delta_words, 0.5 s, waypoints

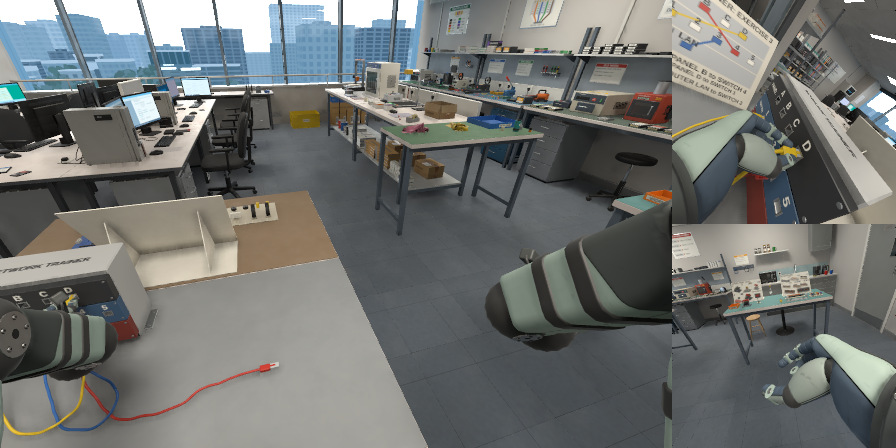R 390 390 383, 17 56 81, 98 1 -21, 19, tips 13 17 104, 13 61 105, 5 36 62, -8 34 56. L -561 450 433, -26 11 96, 94 -20 27, 0, tips 7 -31 103, 14 -50 104, 6 -37 53, -8 -36 46. Base. Camera 1517, 0 52 86, 100 0 0

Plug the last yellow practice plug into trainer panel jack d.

R down 1 away 2 tipaway 0 open 1t500500500i500500500m500500500r500500501 L right 2 near 2 tipaway 0t510469483i506530482m500500500r500501502 B500500500
